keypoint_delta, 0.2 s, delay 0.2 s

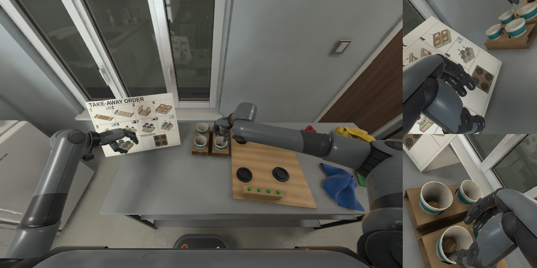R 100 517 441, 5 100 -6, -52 7 85, 43, tips 17 17 123, 26 77 125, 6 77 125, -13 42 60. L -341 519 380, 21 97 13, -60 23 -77, 44, tips 17 -17 124, 26 -77 124, 6 -77 124, -15 -77 121. Base. Head 0 49. Camera 653, 0 75 66, 100 0 0

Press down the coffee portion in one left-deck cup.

R457492504548468454546505455t500499500i500501500m500501500r500499505 L499500500498502497503500504t500500500i500501500m500501500r500500500 B500500500 E500500
